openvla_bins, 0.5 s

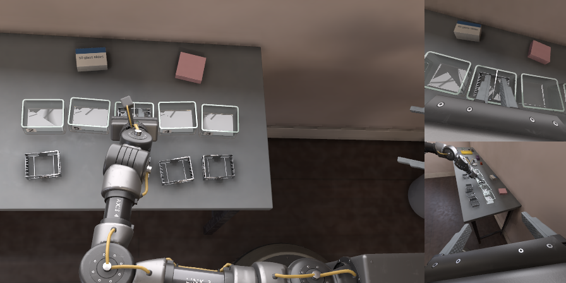R 452 -15 1131, -86 -20 46, 27 -96 8, 110. L -204 -72 1291, -15 -43 89, 98 2 17, 21. Camera 2091, 17 -32 -93

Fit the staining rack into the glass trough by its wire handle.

128 128 128 128 128 128 255 131 125 115 128 128 128 50
